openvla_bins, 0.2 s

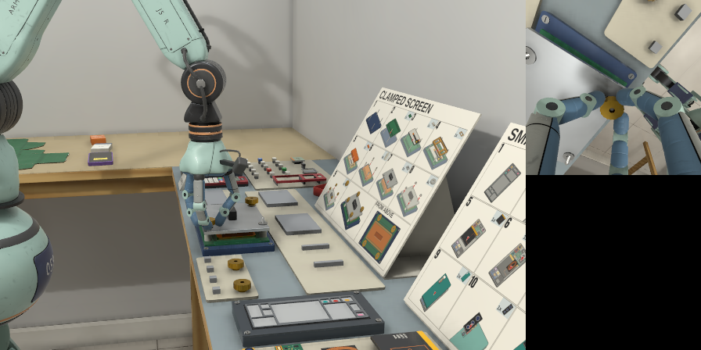R -100 82 1169, 1 97 23, -97 6 -25, 20, tips 0 -19 146, 16 3 146, -10 17 146. Base. Camera 410, -1 -97 -24

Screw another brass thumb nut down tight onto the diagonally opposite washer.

128 128 128 128 128 128 46 128 125 127 132 128 128 125 130 128 128 128 128
